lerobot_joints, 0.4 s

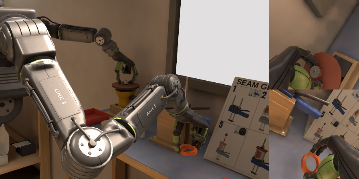R joints 5 48 1 114 38 -77 23, 456 -385 83, 0 -1 -100, 99 -11 0, 50, tips 15 12 125, 24 76 125, 6 77 126, -10 43 56, -22 42 51. L joints 88 40 -92 90 66 -55 37, 596 152 165, 0 1 -100, -94 34 0, 39, tips 15 -20 124, 24 -74 125, 6 -74 125, -10 -40 66, -21 -39 59. Torso joints 433. Base. Camera -193 -981 465, 58 78 -24, 81 -59 4
{"right_j1.pos": 5.3, "right_j2.pos": 48.3, "right_j3.pos": 1.2, "right_j4.pos": 113.7, "right_j5.pos": 37.6, "right_j6.pos": -77.2, "right_j7.pos": 23.1, "right_grip.pos": 52, "right_thumb_x.pos": 15.4, "right_thumb_y.pos": 11.8, "right_thumb_z.pos": 124.7, "right_index_x.pos": 24.0, "right_index_y.pos": 76.2, "right_index_z.pos": 125.4, "right_middle_x.pos": 5.9, "right_middle_y.pos": 77.5, "right_middle_z.pos": 125.7, "right_ring_x.pos": -10.4, "right_ring_y.pos": 42.6, "right_ring_z.pos": 55.7, "right_little_x.pos": -22.1, "right_little_y.pos": 42.2, "right_little_z.pos": 50.8, "left_j1.pos": 87.8, "left_j2.pos": 40.2, "left_j3.pos": -92.2, "left_j4.pos": 89.6, "left_j5.pos": 66.5, "left_j6.pos": -55.3, "left_j7.pos": 37.1, "left_grip.pos": 41, "left_thumb_x.pos": 14.6, "left_thumb_y.pos": -19.6, "left_thumb_z.pos": 124.1, "left_index_x.pos": 23.6, "left_index_y.pos": -73.7, "left_index_z.pos": 125.1, "left_middle_x.pos": 6.3, "left_middle_y.pos": -74.3, "left_middle_z.pos": 125.5, "left_ring_x.pos": -9.6, "left_ring_y.pos": -40.3, "left_ring_z.pos": 65.8, "left_little_x.pos": -21.4, "left_little_y.pos": -39.1, "left_little_z.pos": 59.5, "t1.pos": 432.8, "forward.pos": 0.0, "left.pos": 0.0, "turn_left.pos": 0.0}

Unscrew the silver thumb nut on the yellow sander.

{"right_j1.pos": 5.4, "right_j2.pos": 48.3, "right_j3.pos": 1.2, "right_j4.pos": 113.7, "right_j5.pos": 37.5, "right_j6.pos": -77.3, "right_j7.pos": 23.2, "right_grip.pos": 37, "right_thumb_x.pos": 15.4, "right_thumb_y.pos": 25.8, "right_thumb_z.pos": 122.7, "right_index_x.pos": 22.7, "right_index_y.pos": 68.7, "right_index_z.pos": 124.5, "right_middle_x.pos": 5.9, "right_middle_y.pos": 70.7, "right_middle_z.pos": 124.3, "right_ring_x.pos": -10.7, "right_ring_y.pos": 42.8, "right_ring_z.pos": 55.4, "right_little_x.pos": -21.7, "right_little_y.pos": 42.2, "right_little_z.pos": 50.7, "left_j1.pos": 83.3, "left_j2.pos": 38.9, "left_j3.pos": -84.3, "left_j4.pos": 75.2, "left_j5.pos": 97.9, "left_j6.pos": -54.9, "left_j7.pos": -23.3, "left_grip.pos": 31, "left_thumb_x.pos": 14.6, "left_thumb_y.pos": -27.6, "left_thumb_z.pos": 124.1, "left_index_x.pos": 23.6, "left_index_y.pos": -65.7, "left_index_z.pos": 125.1, "left_middle_x.pos": 6.3, "left_middle_y.pos": -65.3, "left_middle_z.pos": 125.5, "left_ring_x.pos": -9.6, "left_ring_y.pos": -40.1, "left_ring_z.pos": 65.2, "left_little_x.pos": -21.1, "left_little_y.pos": -39.2, "left_little_z.pos": 59.1, "t1.pos": 432.8, "forward.pos": 0.0, "left.pos": 0.0, "turn_left.pos": 0.0}
